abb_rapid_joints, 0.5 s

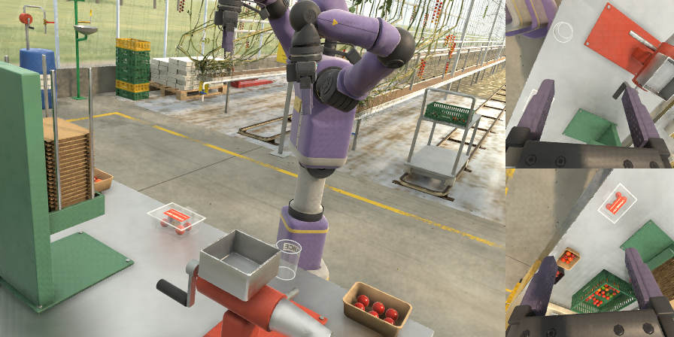R joints 148 1 -124 61 -27 99 -134, 327 3 539, 0 0 -100, 0 100 0, 68. L joints 19 126 -8 98 120 -106 -20, 198 394 471, -17 10 -98, 36 93 4, 68. Torso joints 565. Camera 498 1238 657, -21 -91 -36, -98 18 12
T_ROB_R: MoveAbsJ [148.5,1.5,-124.3,61.3,-27.5,98.8,-133.9], vmax, fine, tool0;
T_ROB_R: g_MoveTo 68.0;
T_ROB_L: MoveAbsJ [19.4,126.2,-8.5,98.2,119.9,-106.4,-20.3], vmax, fine, tool0;
T_ROB_L: g_MoveTo 68.0;
Set_torso [564.5];

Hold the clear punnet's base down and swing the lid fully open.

T_ROB_R: MoveAbsJ [148.3,1.6,-124.4,61.2,-27.6,98.9,-134.1], vmax, fine, tool0;
T_ROB_L: MoveAbsJ [41.1,112.9,-32.1,122.5,99.3,-108.7,-48.2], vmax, fine, tool0;
